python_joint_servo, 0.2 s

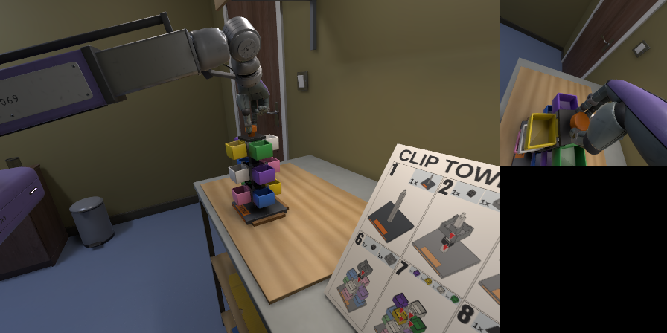R joints 8 100 140 34 -85 -66, 700 17 268, 0 1 -100, 51 86 1, 24, tips 16 26 122, 24 65 123, 7 66 123, -8 30 74, -17 31 66. Torso joints 702. Base. Camera 451 -603 395, 33 88 -34, 92 -39 -10
arm.servo_j([0.145, 1.743, 0.140, 0.602, -1.479, -1.153])
arm.gripper.move(0.024)
arm.move_thumb(0.016, 0.026, 0.122)
arm.move_index(0.024, 0.065, 0.123)
arm.move_middle(0.007, 0.066, 0.123)
arm.move_ring(-0.008, 0.030, 0.074)
arm.move_little(-0.017, 0.031, 0.066)
torso.move(0.702)
base.move(0.000, 0.000, 0.000)

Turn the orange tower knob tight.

arm.servo_j([0.102, 1.757, 0.099, 0.419, -1.258, -0.713])
arm.gripper.move(0.009)
arm.move_thumb(0.017, 0.049, 0.114)
arm.move_index(0.022, 0.054, 0.120)
arm.move_middle(0.005, 0.057, 0.119)
arm.move_ring(-0.008, 0.030, 0.071)
arm.move_little(-0.016, 0.030, 0.062)
